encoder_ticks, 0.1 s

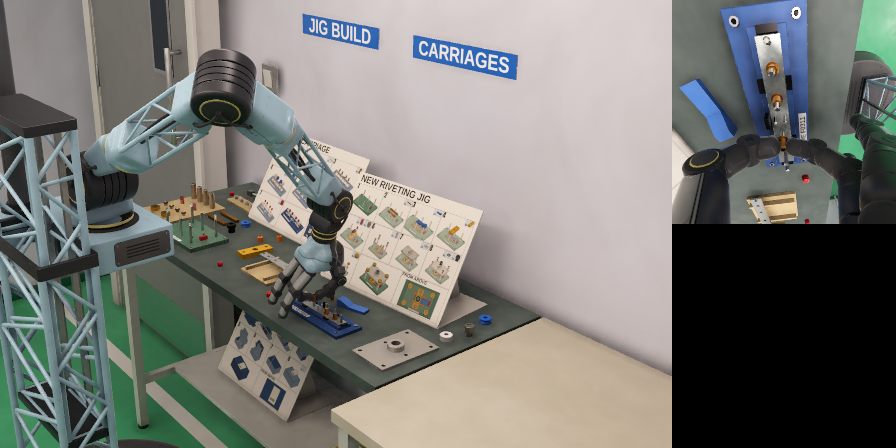R joints 83 55 54 124 -55 42 -160, 458 -280 41, -3 21 -98, -98 20 7, 5, tips 0 -16 157, 30 94 176, 0 12 159, -30 94 177. Torso joints 528. Base. Camera -752 -1840 1011, 59 72 -36, 77 -64 0
2996,2671,2660,3456,1425,2530,226,5,0,-16,157,30,94,176,0,12,159,-30,94,177,528,0,0,2048

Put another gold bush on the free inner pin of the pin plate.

2992,2675,2654,3455,1419,2525,229,0,0,-12,155,30,94,176,0,4,155,-30,95,176,528,0,0,2048
